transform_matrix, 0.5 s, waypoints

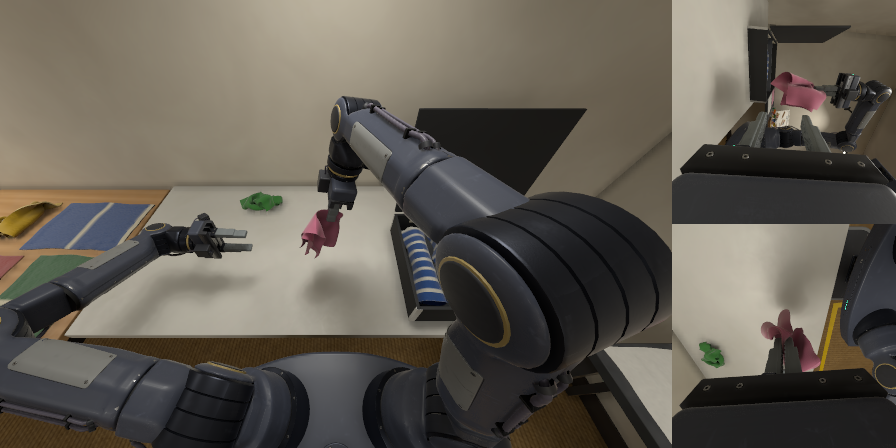R 415 13 302, -2 20 -98, -100 -9 0, 3. L 414 248 201, 0 -100 -4, 0 -4 100, 49. Base. Head 0 49. Camera 50 2 687, 66 0 -75, 0 -100 0
right matrix: 0.088 -0.996 -0.022 0.415 -0.975 -0.090 0.202 0.013 -0.203 0.004 -0.979 0.302; gripper: 0.003
left matrix: 1.000 0.002 0.004 0.414 0.004 -0.038 -0.999 0.248 -0.002 0.999 -0.038 0.201; gripper: 0.049
base: 0.000 0.000 0.000
head: 0.001 0.851

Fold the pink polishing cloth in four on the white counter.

right matrix: 0.034 -0.999 -0.004 0.415 -0.978 -0.034 0.206 0.013 -0.206 -0.003 -0.979 0.302; gripper: 0.000
left matrix: 0.995 0.102 0.018 0.415 0.021 -0.027 -0.999 0.245 -0.101 0.994 -0.029 0.202
head: -0.002 0.850
